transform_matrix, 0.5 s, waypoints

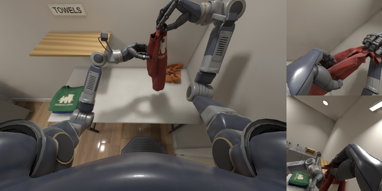R 503 -64 512, -10 79 -60, 20 61 77, 0, tips 14 37 125, 21 50 125, 4 49 126, -13 47 122, -27 49 109. L 518 -29 390, -26 -96 -9, -97 26 0, 50, tips 15 -14 125, 21 -79 126, 4 -80 125, -13 -80 122, -27 -82 109. Base. Head 0 60. Camera 101 0 694, 50 0 -87, 0 -100 0
right matrix: -0.975 0.197 -0.104 0.503 0.039 0.611 0.790 -0.064 0.219 0.766 -0.604 0.512; gripper: 0.000; thumb: 0.014 0.037 0.125; index: 0.021 0.050 0.125; middle: 0.004 0.049 0.126; ring: -0.013 0.047 0.122; little: -0.027 0.049 0.109
left matrix: -0.028 -0.965 -0.260 0.518 -0.087 0.262 -0.961 -0.029 0.996 -0.005 -0.091 0.390; gripper: 0.050; thumb: 0.015 -0.014 0.125; index: 0.021 -0.079 0.126; middle: 0.004 -0.080 0.125; ring: -0.013 -0.080 0.122; little: -0.027 -0.082 0.109
base: 0.000 0.000 0.000
head: -0.001 1.046

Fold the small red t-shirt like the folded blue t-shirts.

right matrix: -0.975 0.196 -0.104 0.503 0.039 0.612 0.790 -0.064 0.219 0.766 -0.604 0.512; thumb: 0.018 0.067 0.111; index: 0.019 0.033 0.118; middle: 0.005 0.040 0.121; ring: -0.013 0.048 0.122
left matrix: -0.028 -0.966 -0.258 0.518 -0.087 0.260 -0.962 -0.037 0.996 -0.004 -0.091 0.390; gripper: 0.049; thumb: 0.015 -0.017 0.125; index: 0.021 -0.077 0.126; middle: 0.004 -0.077 0.125; ring: -0.013 -0.077 0.122; little: -0.027 -0.079 0.109
head: -0.003 1.044
